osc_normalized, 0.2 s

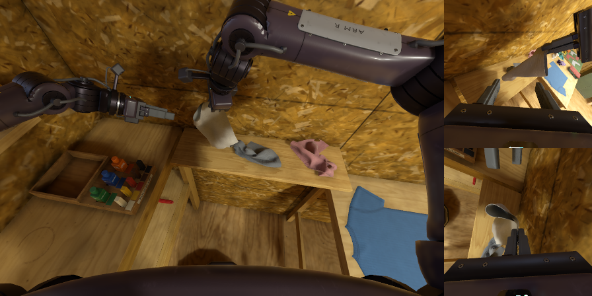R 576 33 1298, 48 24 -84, 84 14 52, 2. L 560 178 1269, 28 -81 -51, -75 -52 41, 70. Base. Head 0 52. Camera 133 2 1635, 62 0 -79, 0 -100 0

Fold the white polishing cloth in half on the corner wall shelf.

[0.002, -0.004, 0.020, -0.074, -0.011, 0.053, 0.99, -0.046, 0.008, -0.026, -0.011, -0.225, -0.075, -0.27, 0.000, 0.000, 0.000, 0.000, 0.000]
